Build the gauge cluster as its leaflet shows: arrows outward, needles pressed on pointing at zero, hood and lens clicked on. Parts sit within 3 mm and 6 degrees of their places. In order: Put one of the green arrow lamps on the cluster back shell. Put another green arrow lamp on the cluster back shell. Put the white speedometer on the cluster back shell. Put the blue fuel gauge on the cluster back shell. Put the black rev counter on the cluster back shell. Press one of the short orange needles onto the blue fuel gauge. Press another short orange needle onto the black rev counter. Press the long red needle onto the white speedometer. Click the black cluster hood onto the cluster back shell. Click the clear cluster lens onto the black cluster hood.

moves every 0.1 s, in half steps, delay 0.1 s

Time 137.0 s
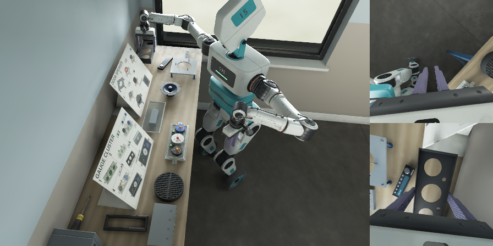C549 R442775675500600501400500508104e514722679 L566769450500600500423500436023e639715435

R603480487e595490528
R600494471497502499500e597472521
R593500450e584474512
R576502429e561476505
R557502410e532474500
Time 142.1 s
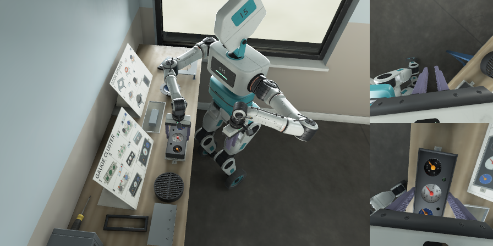C549 R499796484499600500401499510104e487728558 L566769450500600500423500436023e639715435

R502540499
R502546499
hold
R503520501
R503496501
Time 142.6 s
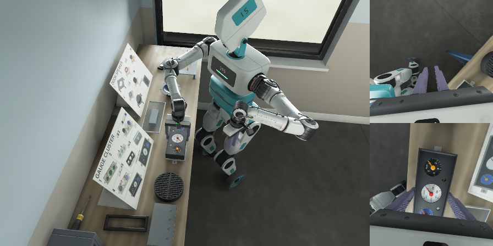C549 R499797483500600500401500510104e488729557 L567769450500600499423499436023e639715435

R503490501
hold
hold
hold
R503490501500500500510
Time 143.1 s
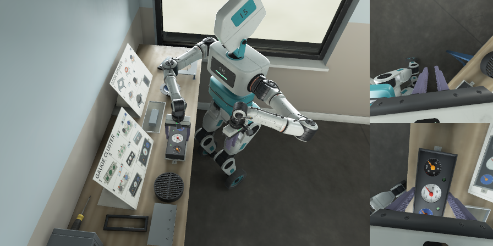C549 R499797483500600500401500510104e487729558 L566769450500600500423500436023e639715435

hold
hold
hold
hold
hold
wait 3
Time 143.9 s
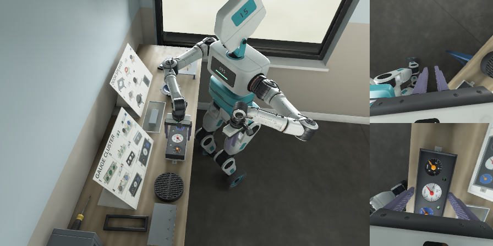C549 R499795484500600500401500510114e487728558 L566769450500600500423500436023e639715435

hold
hold
R500474500
R497448503500500500505
R477442526
R456452552500500500509
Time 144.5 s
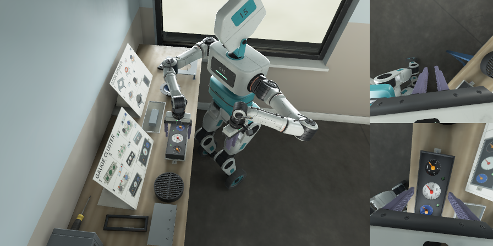C549 R499790484500600500401500510114e487725558 L566769450500600500423500436023e639715435

R443470569
R436484576
R435494578
R437498578
R437502578
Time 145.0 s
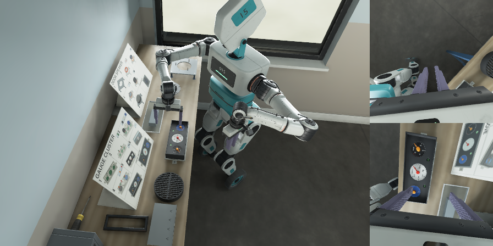C549 R483782502500600499401500510123e475722576 L566769450500600500423500436023e639715435

R435504576
R435510576
R440516573
R452524558
R467528540
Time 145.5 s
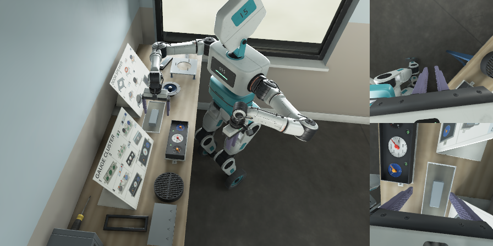C549 R466784522500600499401500510123e469724598 L566769450500600500423500436023e639715435

R485520520
hold
hold
hold
hold
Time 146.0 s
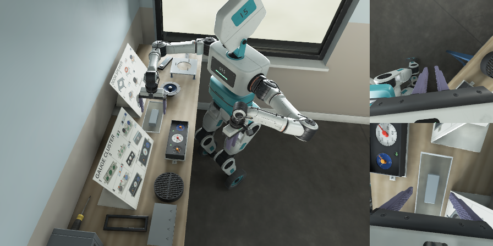C549 R462788528500600500401500510123e469726603 L566769450500600500423500436023e639715435

R498526501
R498550501502502499500
R500554500
R499542498
R500526500
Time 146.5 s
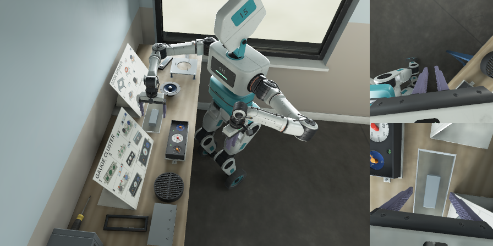C549 R462797528500600501401500511123e469729602 L566769450500600500423500436023e639715435

R500508500
hold
R500500500498500501478
R500500500
R501500502500500500500
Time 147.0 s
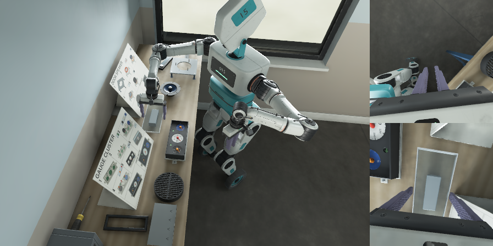C549 R462800528500600500401500511123e469731602 L566769450500600500423500436023e639715435

hold
hold
hold
hold
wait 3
R500474500
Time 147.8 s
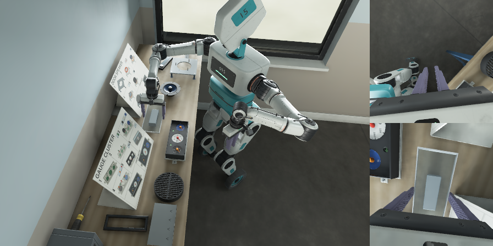C549 R462799528500600500401500511111e469731603 L566769450500600500423500436023e639715435

R502446499
R516424497
R534422493
R560446484
R582476473
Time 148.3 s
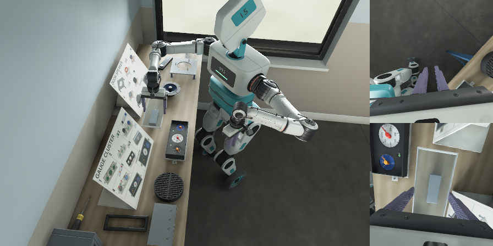C549 R465785527500600500401500511111e469725602 L566769450500600500423500436023e639715435

R581494452
R571498434
R558500422
R550500414
R544500410
